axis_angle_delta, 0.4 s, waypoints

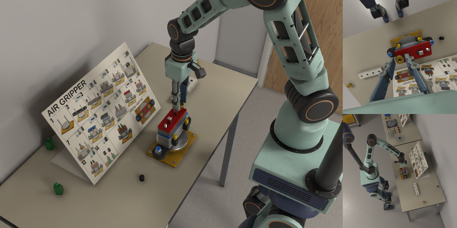R 411 0 187, 0 0 -100, 4 100 0, 33. Base. Camera -3 801 1054, 34 -61 -72, -87 -50 1

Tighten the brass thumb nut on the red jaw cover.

position: 0.0 0.0 0.1; rotation: 0.00 0.00 1.00 51.5
base: 0.0 0.0 0.0
